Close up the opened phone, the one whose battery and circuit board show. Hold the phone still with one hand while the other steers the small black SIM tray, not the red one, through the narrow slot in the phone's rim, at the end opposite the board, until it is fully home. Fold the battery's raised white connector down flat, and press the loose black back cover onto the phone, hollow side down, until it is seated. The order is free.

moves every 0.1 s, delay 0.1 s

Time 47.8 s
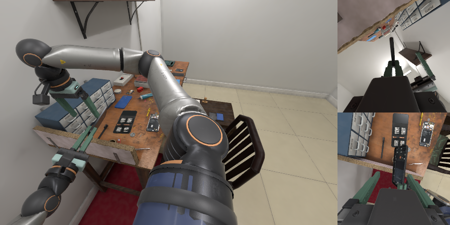C541 R418586344503599514600498494080e483541356 L425592334505500600407462504007e420578204

R507500506493500499500 L487500501497500452500
R507500505494500499500 L487502501497500451500
R506500505495500499500 L487505501496500450500
R505502504496500499500 L487508501496500448500
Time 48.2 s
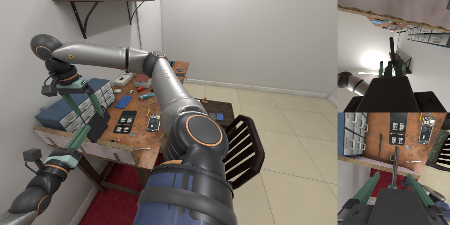C541 R421586346504600505600496495080e487542358 L420592334505500600405532505007e419569207

R503504503497500499500 L489510501496500447500
R501509502498500499500 L492511501497500448500
R500515501499500498500 L494512500497500452500
R499516500500500498500 L496511500497500460500
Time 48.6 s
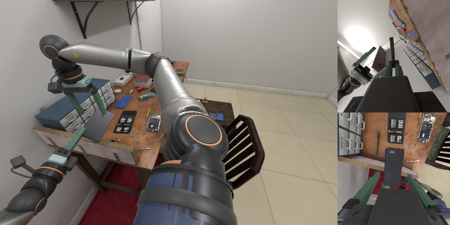C541 R423588348506600500600494495080e488543358 L415596334505500600455589502007e420566210

R499515500500500498500 L498508500498500471500
R500509500 L499504500499500484500
hold
L501500500500500499500
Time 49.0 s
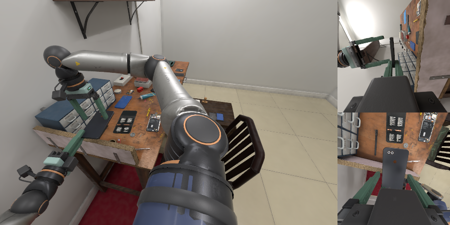C541 R423594348509600499599491495080e487545358 L414600334505500600498600500007e421567212

hold
hold
R500505499
R500512499
